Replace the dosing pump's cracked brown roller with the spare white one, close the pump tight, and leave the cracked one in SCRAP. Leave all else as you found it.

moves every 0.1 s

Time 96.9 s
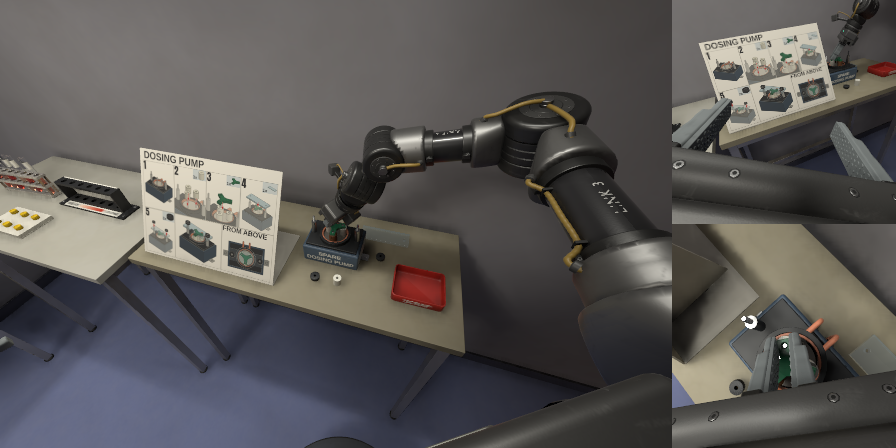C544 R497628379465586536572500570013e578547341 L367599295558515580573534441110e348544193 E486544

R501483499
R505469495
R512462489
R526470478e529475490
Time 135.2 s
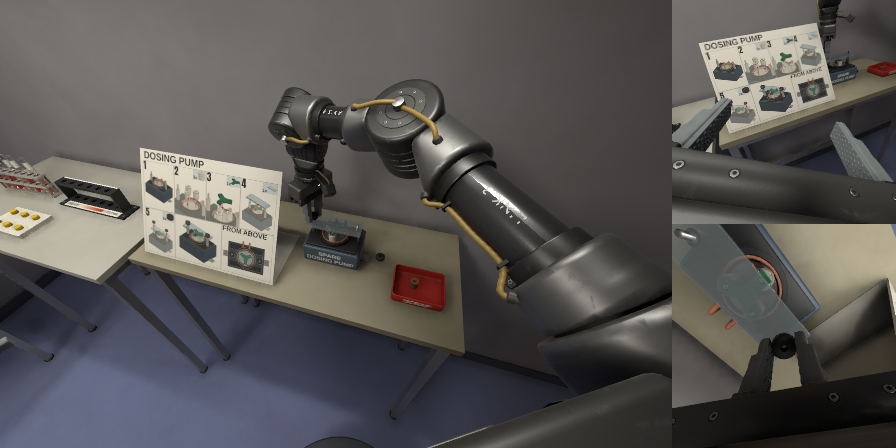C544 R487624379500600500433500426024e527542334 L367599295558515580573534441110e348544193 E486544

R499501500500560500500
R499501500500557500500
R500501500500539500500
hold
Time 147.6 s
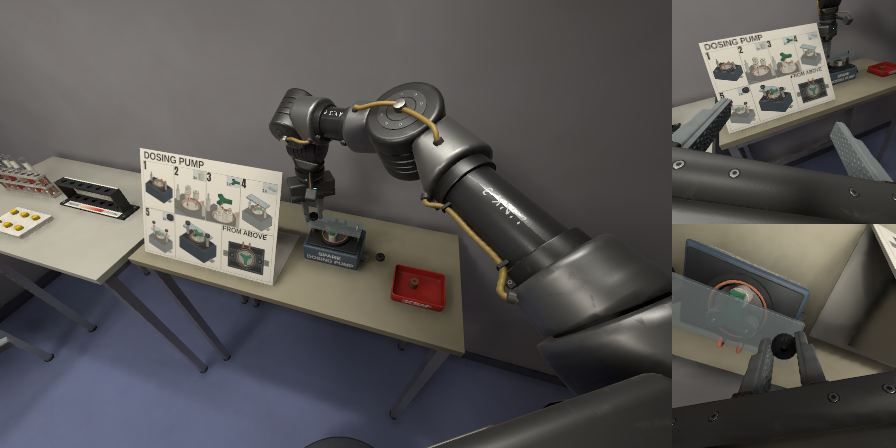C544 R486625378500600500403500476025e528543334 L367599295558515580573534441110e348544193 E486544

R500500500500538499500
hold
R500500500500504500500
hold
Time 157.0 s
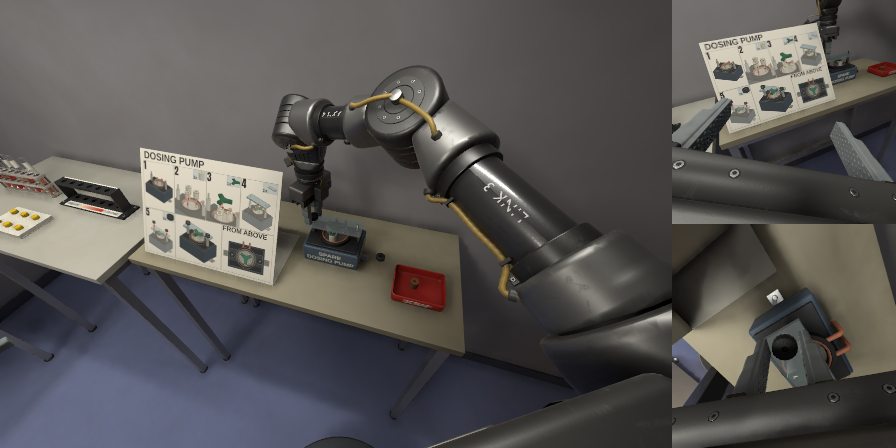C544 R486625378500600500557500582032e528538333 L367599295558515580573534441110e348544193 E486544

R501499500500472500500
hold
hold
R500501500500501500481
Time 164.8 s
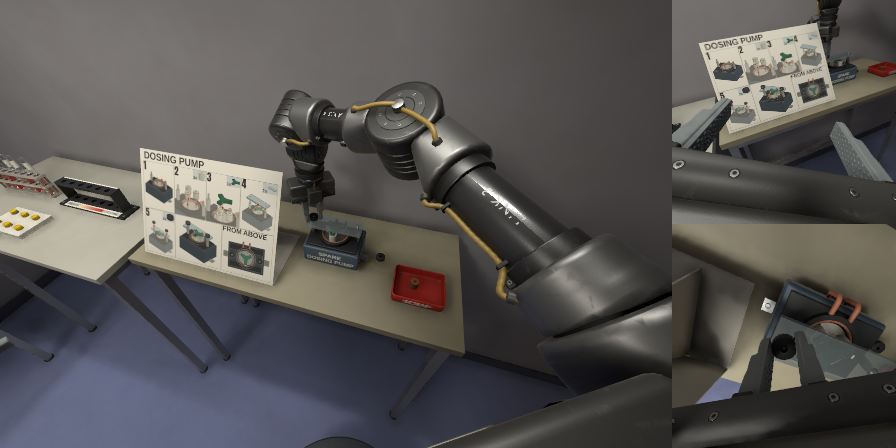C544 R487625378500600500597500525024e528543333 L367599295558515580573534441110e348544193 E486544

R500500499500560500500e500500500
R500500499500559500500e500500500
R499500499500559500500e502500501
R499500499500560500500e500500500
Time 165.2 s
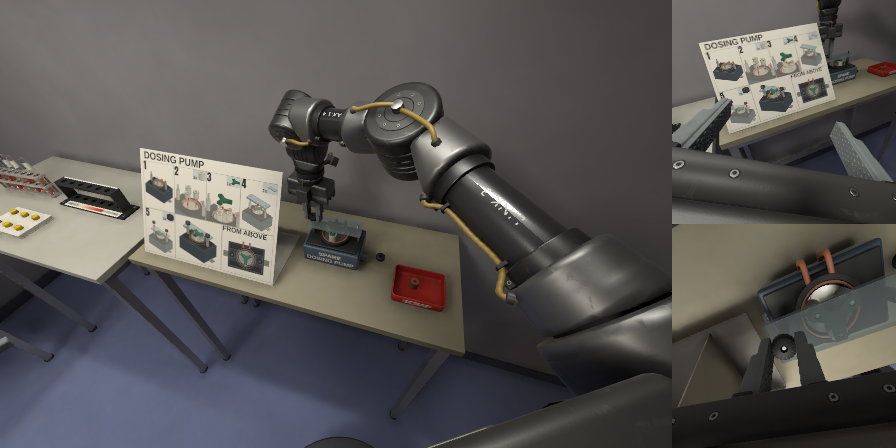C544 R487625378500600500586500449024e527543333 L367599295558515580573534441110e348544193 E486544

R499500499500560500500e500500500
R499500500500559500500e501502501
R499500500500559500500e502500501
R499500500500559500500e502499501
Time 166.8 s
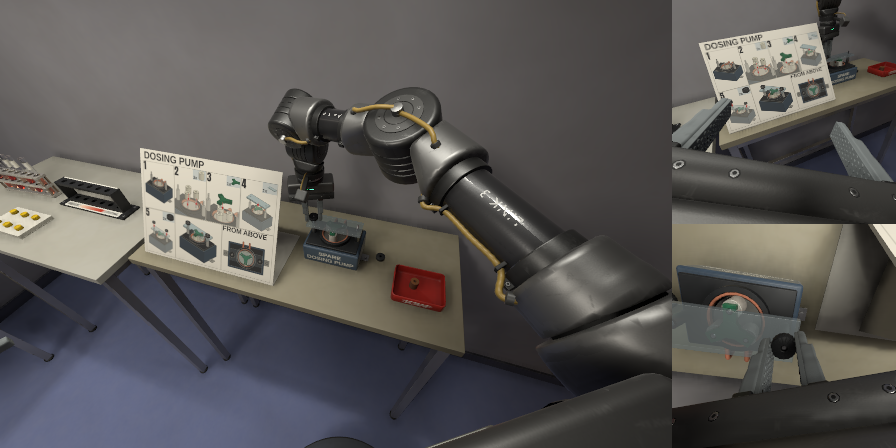C544 R487625378500600500401500490024e527545333 L367599295558515580573534441110e348544193 E486544

hold
hold
R500500500500501500514
hold
hold
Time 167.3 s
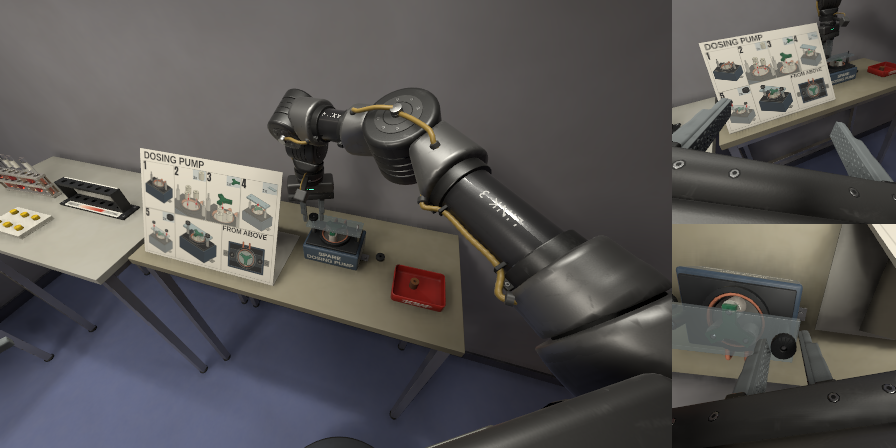C544 R486625378500600500400500491038e527545333 L367599295558515580573534441110e348544193 E486544

R500500500
R500494500500499501500
R501485500500498501500e503484499
R505477499500494500500
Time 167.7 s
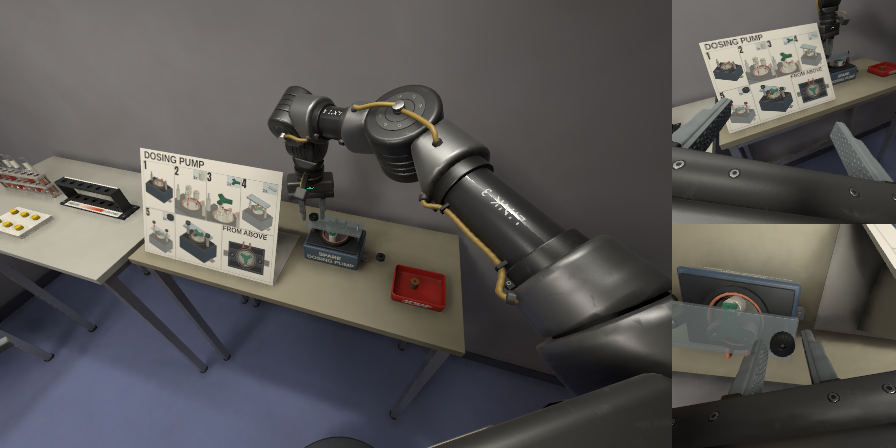C544 R486623378500600500400500490038e527543333 L367599295558515580573534441110e348544193 E486544

R511476496500488500500
R516482495500483500500
R518491496500481500500
R521499495500480500500
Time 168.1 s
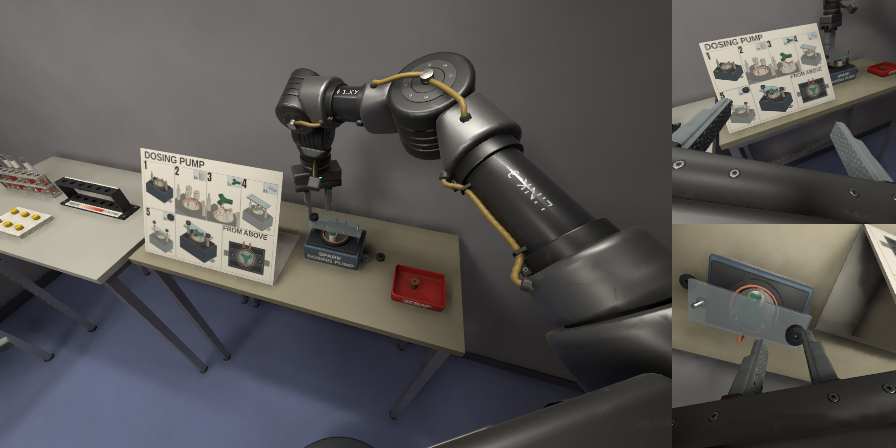C544 R491616377500600500404500471038e535535335 L367599295558515580573534441110e348544193 E486544

R526503494500480500500
R530503493500480500500
R533504492500480500500
R533504491500479500500
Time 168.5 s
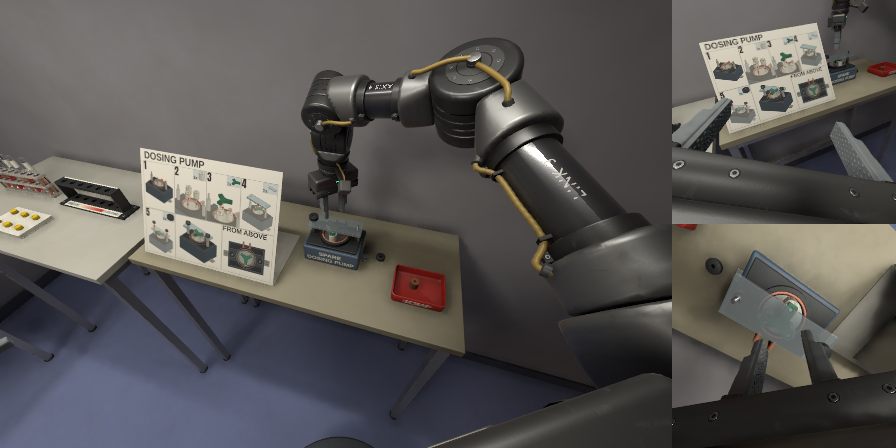C544 R500617375500600501414500449038e549532338 L367599295558515580573534441110e348544193 E486544

R532504491499479500500e534490501
R532504492499480500500e532491500
R531504492499480500500e533496500
R532504492500480500500e535499500
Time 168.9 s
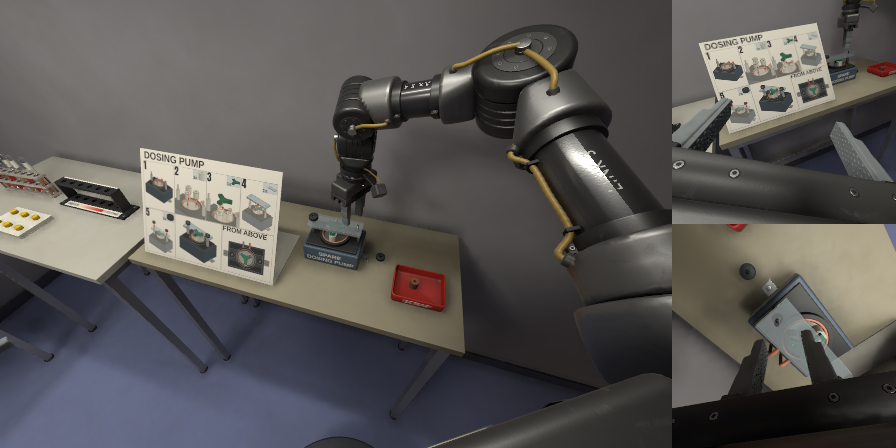C544 R514619372500600500433500425038e563529338 L367599295558515580573534441110e348544193 E486544

R532504492500480500500
R532505492500480500500
R530505493500480500500
R525507493500480500500
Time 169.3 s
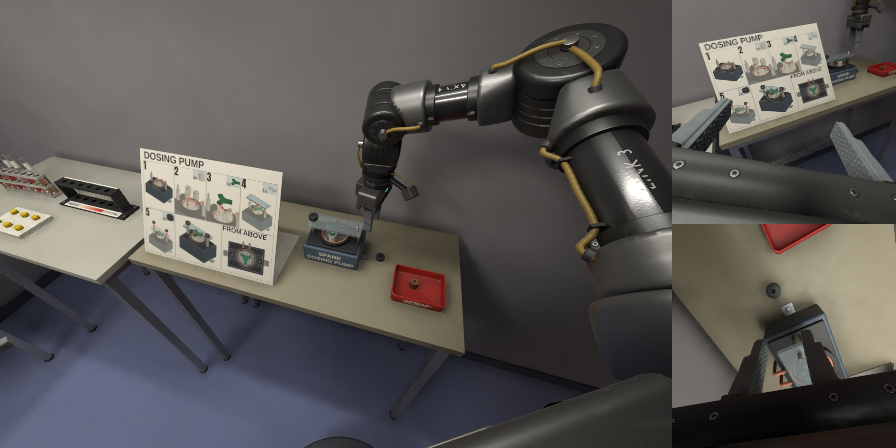C544 R526621369500600500456500410038e575528338 L367599295558515580573534441110e348544193 E486544

R521510495500480500500
R517516496500480499500
R513522497500480499500
R508528498500480500500
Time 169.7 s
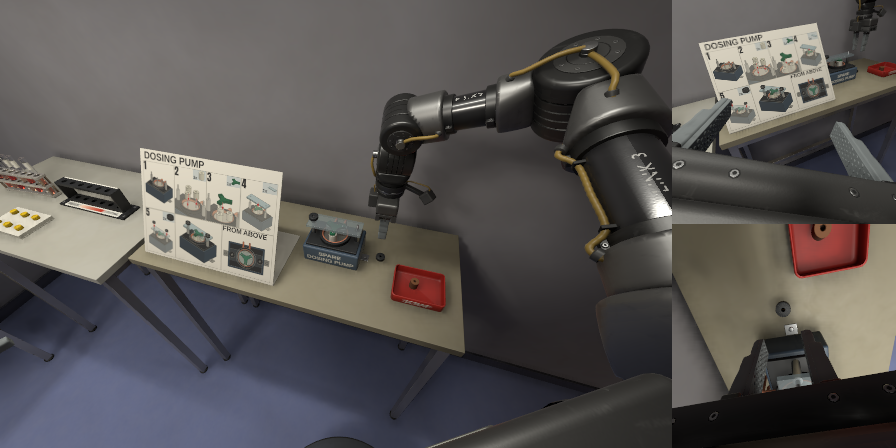C544 R533627367500600500482500402038e580530338 L367599295558515580573534441110e348544193 E486544

R504531498499480500500
R501532500500480500500e498524506
R500533500500479500500e499528506
R500531500500481500500
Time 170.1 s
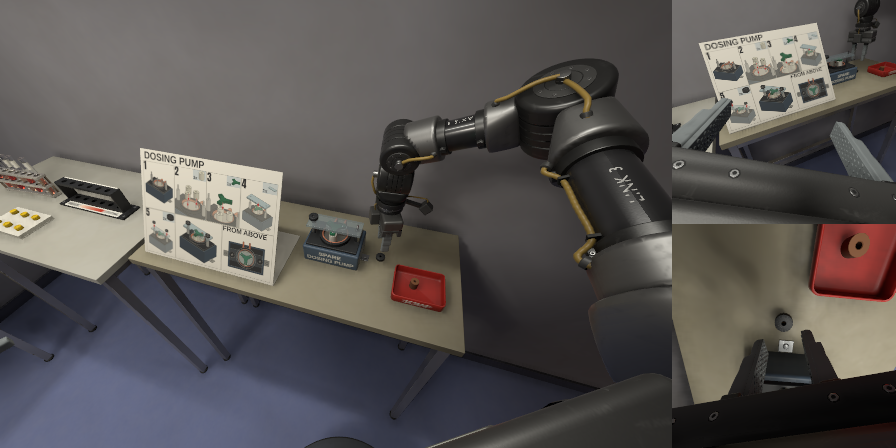C544 R534637367500600500505500400038e580539340 L367599295558515580573534441110e348544193 E486544

R500526500500484500500
R500518500501489500500
R500509499501494500500
hold
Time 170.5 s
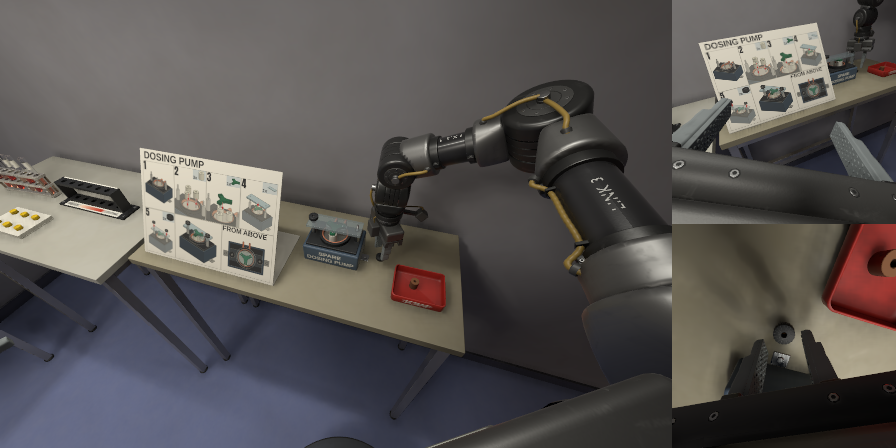C544 R534646367500600500525500403038e579544341 L367599295558515580573534441110e348544193 E486544

hold
hold
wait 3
R501500501
hold
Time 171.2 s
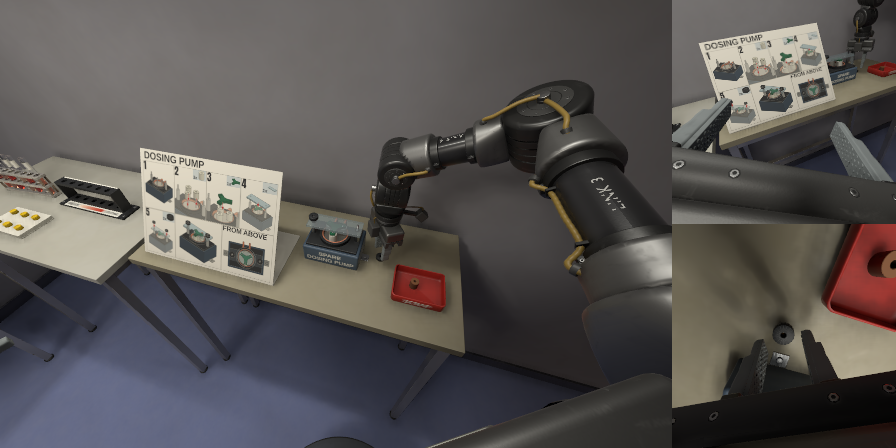C544 R534647367500600500526500403038e579544341 L367599295558515580573534441110e348544193 E486544

hold
hold
R500508499
R500515499
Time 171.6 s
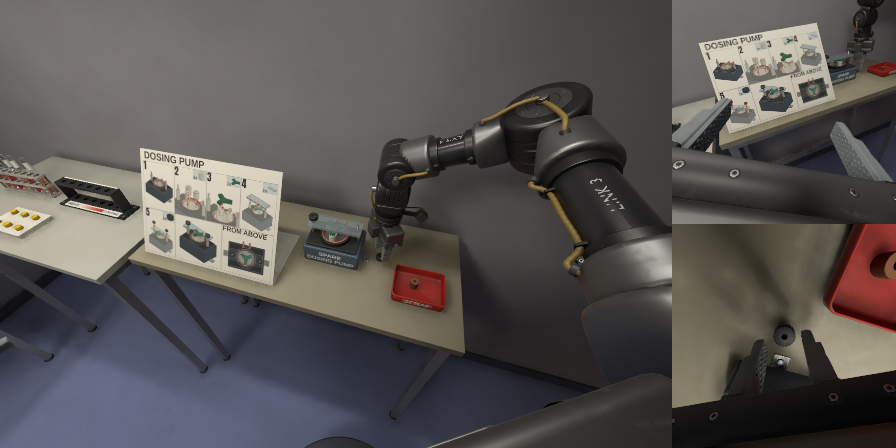C544 R534647367500600500525500403038e579545341 L367599295558515580573534441110e348544193 E486544

R500519500
R500516501
R500510500
hold
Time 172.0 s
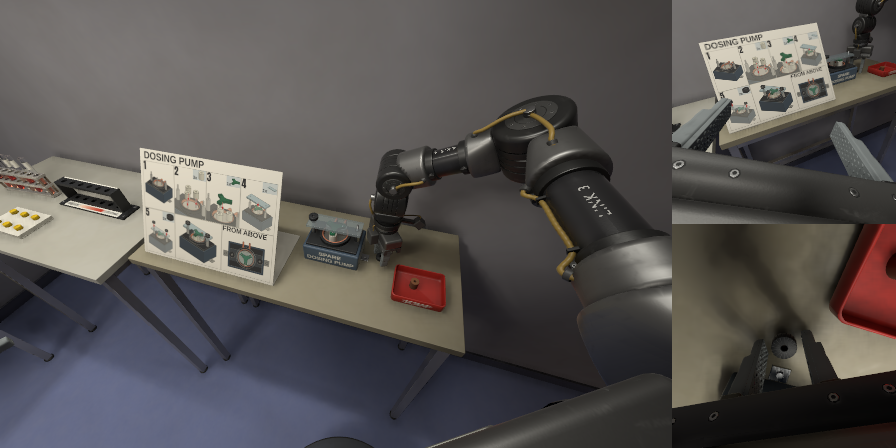C544 R534654367500600500525500403038e578549341 L367599295558515580573534441110e348544193 E486544

hold
R501500500500500500475
R501500500
hold
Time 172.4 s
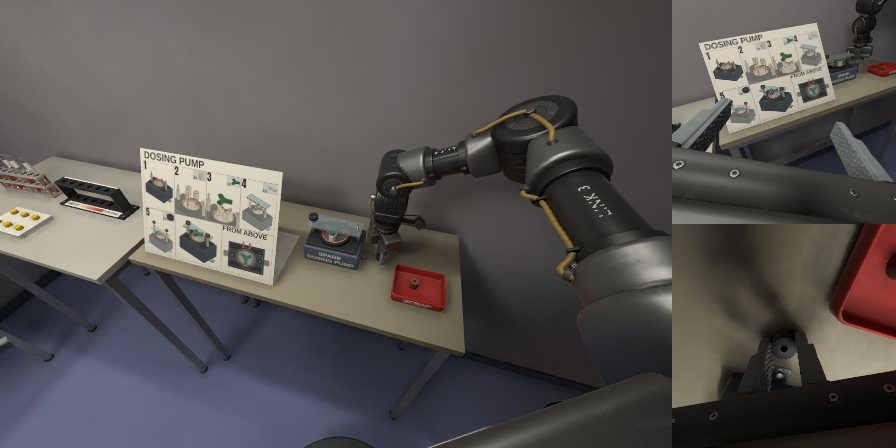C544 R535654367500600500525500403025e578549341 L367599295558515580573534441110e348544193 E486544

hold
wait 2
R500493500500496500500
R500487500500491500500
R500484500500485500500
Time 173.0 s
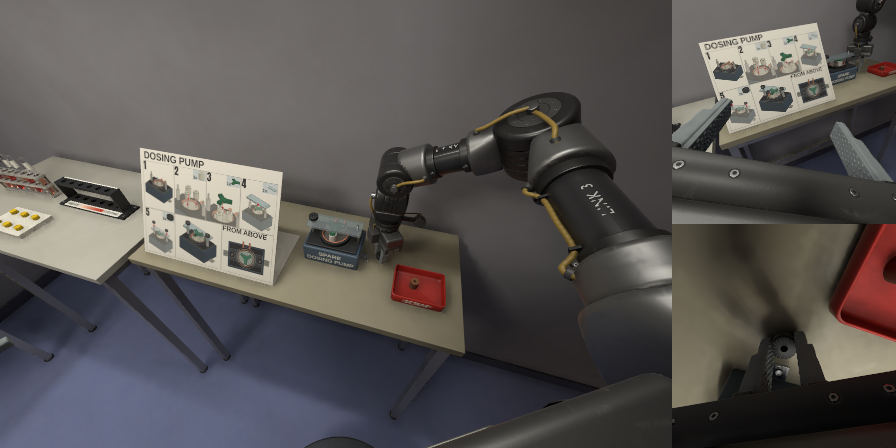C544 R535652367500600500530500405024e579547341 L367599295558515580573534441110e348544193 E486544

R500485500499482500500e503494499
R500486500499480500500
R500486500500479500500
R500486500500479500500
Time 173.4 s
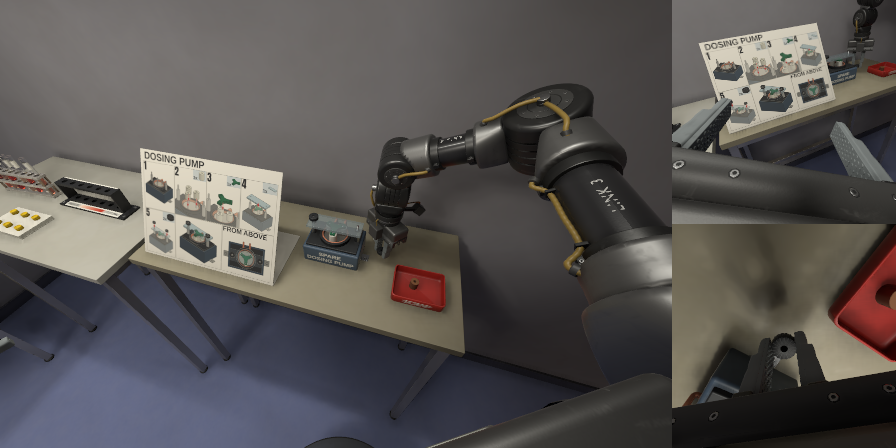C544 R535647367500600500551500414024e580544341 L367599295558515580573534441110e348544193 E486544

R500486500500479500500
R500486500500479500500
R500486500500479500500
R500487500500479500500e504494498
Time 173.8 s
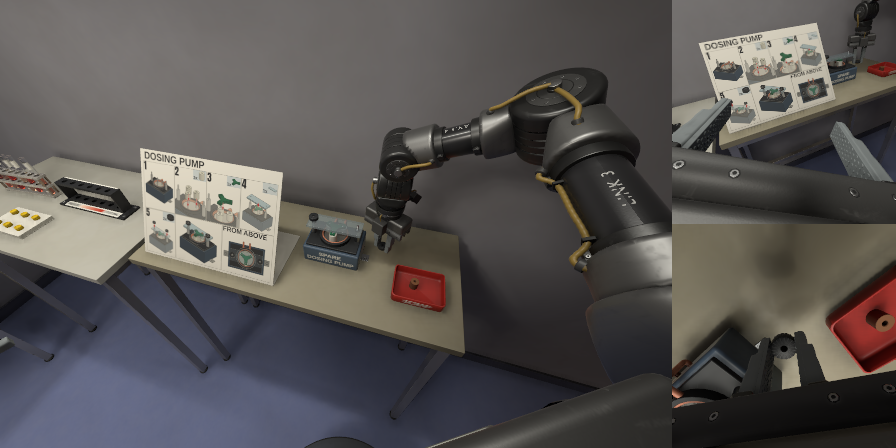C544 R535641367500600500575500434024e580540340 L367599295558515580573534441110e348544193 E486544

R500487500500479500500e505495498
R500488500500480500500
R499487500500480500500
R499488500499479500500
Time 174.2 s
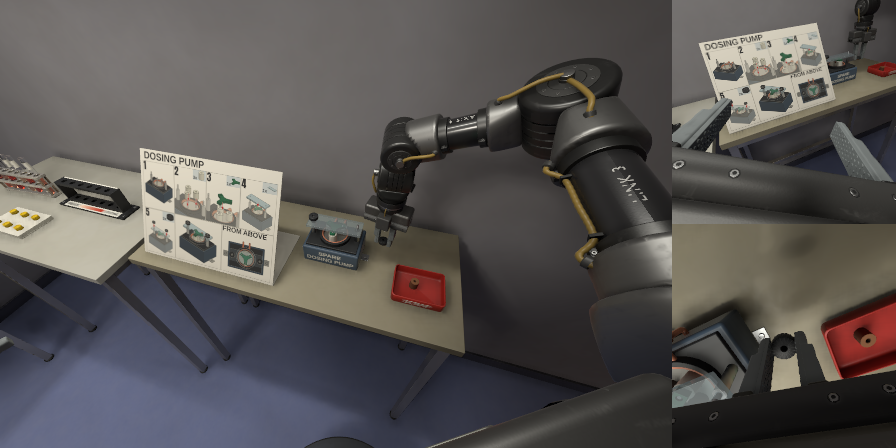C544 R534636367500600500589500454024e581537339 L367599295558515580573534441110e348544193 E486544

R498488500500479500500
R498489501500480500500
R498489500500479500500e501496499
R498489500500479500500e501497499
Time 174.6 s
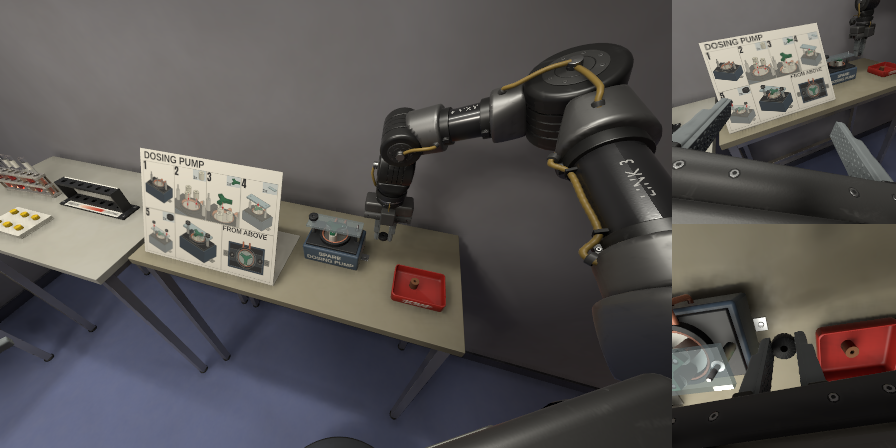C544 R534631367500600500599500484024e580533338 L367599295558515580573534441110e348544193 E486544

R498490500500479500500
R497490501500480500500
R497491501500480500500
R496491501500480500500
